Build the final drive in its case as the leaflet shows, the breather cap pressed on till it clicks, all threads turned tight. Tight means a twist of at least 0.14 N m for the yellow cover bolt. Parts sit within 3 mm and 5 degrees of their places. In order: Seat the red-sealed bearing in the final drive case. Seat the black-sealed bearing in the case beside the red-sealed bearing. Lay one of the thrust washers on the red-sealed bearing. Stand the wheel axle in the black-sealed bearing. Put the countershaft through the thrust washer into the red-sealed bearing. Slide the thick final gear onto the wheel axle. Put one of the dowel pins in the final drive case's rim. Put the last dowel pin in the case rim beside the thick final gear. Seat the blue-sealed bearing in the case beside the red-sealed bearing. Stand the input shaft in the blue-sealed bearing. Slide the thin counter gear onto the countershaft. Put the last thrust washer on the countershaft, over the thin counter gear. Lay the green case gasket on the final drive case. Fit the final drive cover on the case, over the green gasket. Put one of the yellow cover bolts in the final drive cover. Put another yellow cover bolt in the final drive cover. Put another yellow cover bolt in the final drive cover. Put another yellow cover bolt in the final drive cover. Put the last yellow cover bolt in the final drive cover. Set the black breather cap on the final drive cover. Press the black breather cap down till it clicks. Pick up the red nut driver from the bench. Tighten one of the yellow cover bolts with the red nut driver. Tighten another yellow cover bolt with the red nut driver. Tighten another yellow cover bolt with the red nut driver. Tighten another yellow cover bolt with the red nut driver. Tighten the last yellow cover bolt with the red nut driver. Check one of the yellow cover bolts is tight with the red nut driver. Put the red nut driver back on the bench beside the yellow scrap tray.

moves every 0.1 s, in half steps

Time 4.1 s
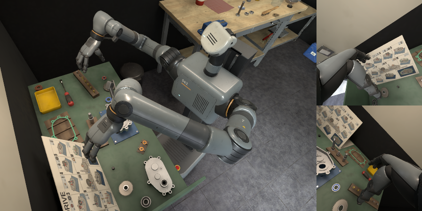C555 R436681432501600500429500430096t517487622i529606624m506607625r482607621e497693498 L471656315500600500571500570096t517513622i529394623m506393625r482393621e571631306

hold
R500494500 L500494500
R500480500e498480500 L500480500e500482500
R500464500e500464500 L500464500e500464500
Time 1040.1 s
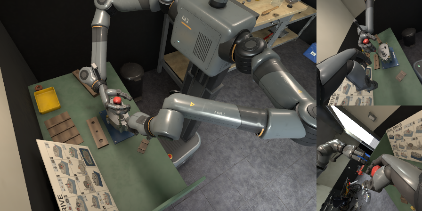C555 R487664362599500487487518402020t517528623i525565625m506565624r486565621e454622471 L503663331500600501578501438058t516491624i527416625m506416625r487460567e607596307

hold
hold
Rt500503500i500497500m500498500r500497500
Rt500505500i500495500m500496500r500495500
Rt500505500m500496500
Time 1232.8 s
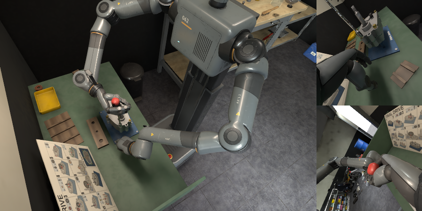C555 R486669363600501503502534406000t519549620i524557626m506547622r486559621e456630466 L488734341500600500579500438058t516491624i527416625m506416625r487460567e578636314

Rr500497499
Rr500498499
hold
Rr500498499
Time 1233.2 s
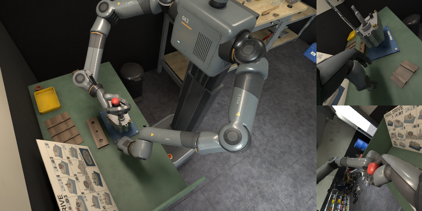C555 R486669363600501502502534406000t519549620i524558626m506548622r486561621e456630466 L488734341500600500579500438058t516491624i527416625m506416625r487460567e578636314

Rr500498499
hold
R504498504508502497500r500498500
Rr500499500
hold
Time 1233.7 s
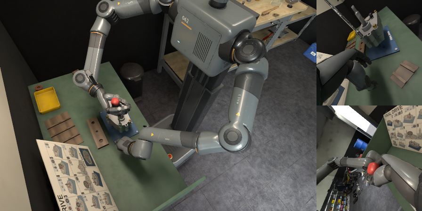C555 R486669363600501502502535406000t519550620i524558626m506548622r486563621e456629466 L488734341500600501579500438058t516491624i527416625m506416625r487460567e578636314

hold
hold
R506498502506512498500r500498499
R506498502506520498500e496482530
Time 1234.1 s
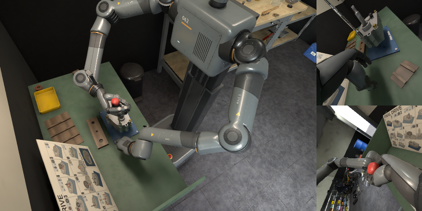C555 R486669363600501499499535406000t519550620i524558626m506549623r486564621e456630468 L488734340500600501579500438058t516491624i527416625m506416625r487460567e578636314

R504498502506524496500e494474530
R502498500506524496500r500499500
hold
R504498502508506497500e497488508
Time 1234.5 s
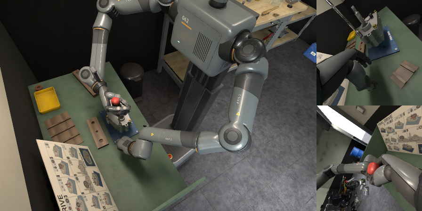C555 R486669362599501485486535407000t519550620i524558626m506549623r486565621e456627473 L488734341500600500579500438058t516491624i527416625m506416625r487460567e578636314

hold
R502500502
hold
hold
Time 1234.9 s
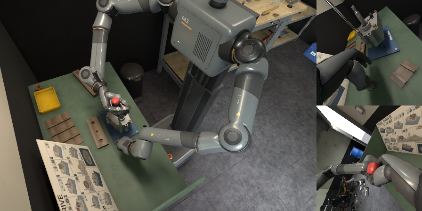C555 R486669362599501485485536408000t519550620i524558626m506549623r486566621e455626473 L488734341500600500579500438058t516491624i527416625m506416625r487460567e578636314

hold
hold
R504498502r500498499
hold
hold
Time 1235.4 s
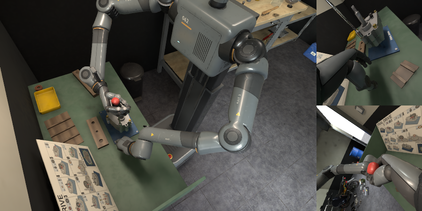C555 R486669362599501485486536408000t519550620i524559626m506549623r486566620e455626473 L488734341500600500579500438058t516491624i527416625m506416625r487460567e578636314

Rr500499500
hold
Rr500499500
Rr500499500
